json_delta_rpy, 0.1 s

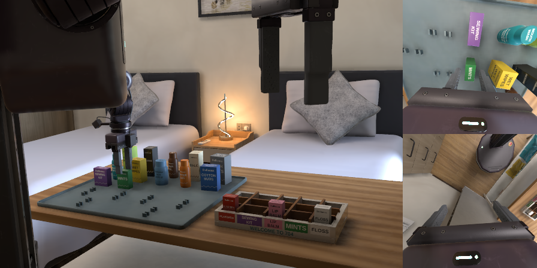R 290 -384 404, 0 0 -100, 0 100 0, 110. L 134 619 72, 0 0 -100, 61 79 0, 44. Base. Camera 105 -828 448, 19 96 -19, 98 -20 -4

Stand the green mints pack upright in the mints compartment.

{"left": {"position": {"x": -0.2, "y": 0.4, "z": -3.6}, "rotation": {"roll": -0.1, "pitch": 0.1, "yaw": 0.5}, "grip": 0.19}}
